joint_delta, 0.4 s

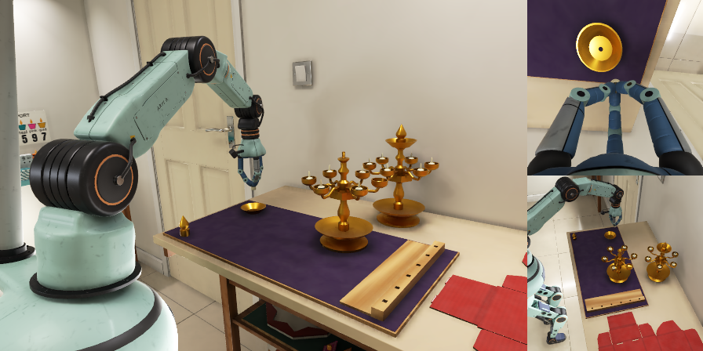R joints -16 45 64 -3 62 -44, 593 173 97, 0 0 -100, 49 87 1, 0, tips 0 -7 146, 8 4 147, -7 3 146. Torso joints 245. Base. Camera -299 -571 418, 76 60 -25, 60 -79 -6

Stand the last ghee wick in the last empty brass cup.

R589399590515511405500t500508495i488492492m512494493 B500500500
